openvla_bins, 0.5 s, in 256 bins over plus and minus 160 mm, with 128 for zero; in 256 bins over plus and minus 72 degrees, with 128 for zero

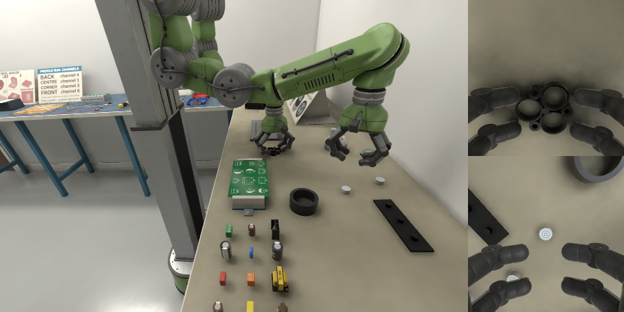R 304 10 540, 8 86 50, -78 -26 57, 29, tips 18 -23 131, 18 22 131, -18 22 131, -18 -22 131. L 153 -18 814, 8 86 50, -97 19 -17, 47, tips 18 32 131, 18 -31 131, -18 -31 131, -18 32 131. Base. Camera 413, -8 -86 -51

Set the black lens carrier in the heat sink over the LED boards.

128 128 128 128 128 128 57 128 128 128 128 128 128 128 128 128 128 128 128 129 131 130 128 128 128 62 128 119 128 128 137 128 128 137 128 128 119 128 128 128 128
